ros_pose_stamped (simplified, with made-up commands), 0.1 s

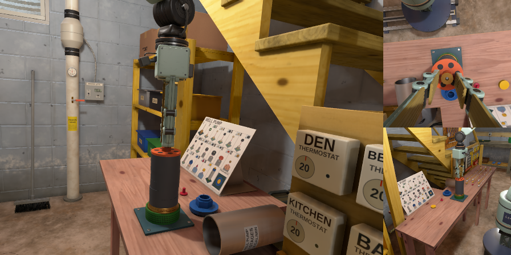R 176 -506 252, 0 0 -100, 98 -21 0, 39. Camera -472 -287 386, 90 -41 -15, -40 -91 7
pose: {position: {x: 0.1761, y: -0.5061, z: 0.2517}, orientation: {x: -0.777, y: -0.629, z: 0.002, w: 0.001}}
gripper: {position: 0.0386}

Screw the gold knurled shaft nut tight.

pose: {position: {x: 0.1761, y: -0.5062, z: 0.2517}, orientation: {x: -0.707, y: -0.707, z: 0.002, w: 0.001}}
gripper: {position: 0.0167}
